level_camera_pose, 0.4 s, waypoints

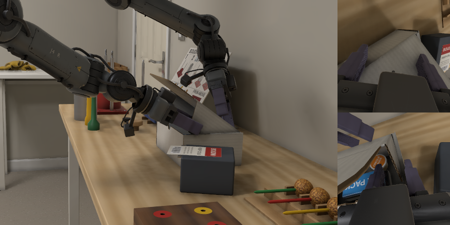R 67 220 1107, 86 46 24, 22 10 -97, 40. L 158 220 1210, 17 82 -55, -29 -49 -82, 92. Base. Camera 1186, 1 17 99, 100 -3 0
R517555527586546524522510403040 L540555552517582445471451418092 B500500500

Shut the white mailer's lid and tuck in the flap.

R512553526586546524521510403040 L539555552517582445471451418092
